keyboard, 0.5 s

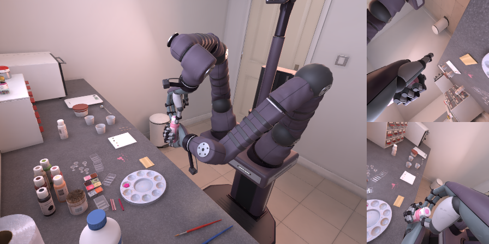R -11 340 660, 0 100 0, -43 0 90, 17, tips 15 27 139, 23 59 139, 4 59 138, -9 33 64, -22 32 58. L -88 431 672, -98 9 20, -21 -14 -97, 0, tips 73 -108 89, 22 -29 64, 6 -25 56, -11 -23 53, -26 -27 67. Camera 594, 3 47 88, 100 -5 0

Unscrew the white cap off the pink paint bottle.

R> w1 q26 x15 thumb -3 -12 8 index 2 7 4 middle 0 7 4 ring 0 2 -5 little 0 1 -4
